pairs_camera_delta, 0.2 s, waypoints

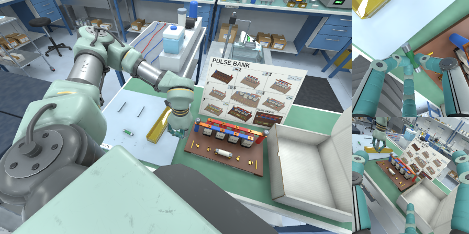R 375 228 207, -33 -66 68, 94 -18 28, 142, tips 0 -82 147, 71 41 147, -71 41 147. L 17 73 623, 1 63 78, 46 -69 55, 5, tips 0 16 145, 7 -5 144, -3 -6 145. Base. Head 39 51. Camera 637, 0 -63 -78

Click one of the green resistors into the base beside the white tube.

R: position x=+0 y=+0 z=+0 rotation rx=+0.1 ry=+0.0 rz=+0.0 | L: position x=+66 y=+22 z=-3 rotation rx=+0.0 ry=-2.8 rz=-4.2 grip=+38 thumb thumb_x=+0 thumb_y=-35 thumb_z=-25 index index_x=-35 index_y=+21 index_z=-39 middle middle_x=+35 middle_y=+24 middle_z=-43 | base forward=+0 left=+0 turn_left=+0.0
